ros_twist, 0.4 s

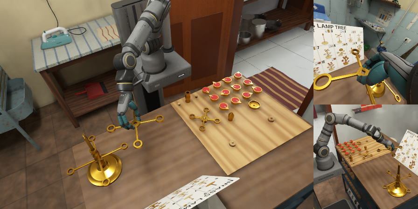R 525 -282 266, 36 20 -91, 48 -88 -1, 25, tips 13 20 104, 17 58 105, 3 58 105. Base. Camera 1013 -363 830, -66 24 -71, 44 89 -12

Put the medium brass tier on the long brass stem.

twist: {linear: {x: -0.065, y: -0.222, z: 0.052}, angular: {x: 0.02, y: 0.00, z: -0.63}}
gripper: {position: 0.011}
thumb: {thumb_x: 0.000, thumb_y: 0.000, thumb_z: 0.000}
index: {index_x: 0.000, index_y: 0.000, index_z: 0.000}
middle: {middle_x: 0.000, middle_y: 0.000, middle_z: 0.000}
cmd_vel: {linear: {x: 0.000, y: 0.000}, angular: {z: 0.000}}
